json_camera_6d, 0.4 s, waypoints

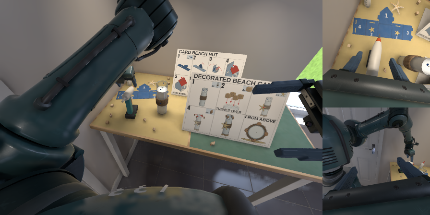R 194 16 226, -98 4 19, 6 -87 50, 110. L -176 -119 667, 3 37 93, 100 5 -6, 74. Base. Camera 565, 0 -73 -69
{"right": {"position": [0.194, 0.016, 0.226], "rotation": [-0.188, -0.499, -0.846, 0.058, -0.866, 0.497], "gripper": 0.110}, "left": {"position": [-0.176, -0.119, 0.667], "rotation": [0.069, -0.928, 0.365, 0.997, 0.052, -0.056], "gripper": 0.074}, "base": [0.000, 0.000, 0.000]}

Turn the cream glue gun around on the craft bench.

{"right": {"position": [0.194, 0.016, 0.226], "rotation": [-0.188, -0.499, -0.846, 0.058, -0.865, 0.498], "gripper": 0.110}, "left": {"position": [-0.177, -0.098, 0.681], "rotation": [0.066, -0.929, 0.364, 0.997, 0.049, -0.057], "gripper": 0.065}, "base": [0.000, 0.000, 0.000]}
